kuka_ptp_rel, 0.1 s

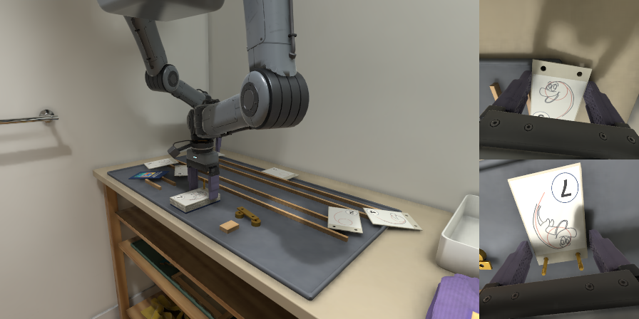R joints -6 18 -73 101 6 -81 69, 117 10 39, 0 0 -100, 1 100 0, 87. L joints 19 10 17 52 -7 -79 -115, 478 422 24, -10 0 -99, 97 -21 -10, 79. Torso joints 622. Base. Camera -378 -634 372, 68 68 -28, 71 -71 1

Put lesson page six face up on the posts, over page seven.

R: PTP_REL {A1 0.09, A2 0.28, A3 -0.23, A4 1.46, A5 0.20, A6 -1.21, A7 0.03}
L: PTP_REL {A1 -0.92, A2 -0.35, A3 0.85, A4 2.84, A5 -0.59, A6 -1.55, A7 0.02}
L: GRIP(70.5)
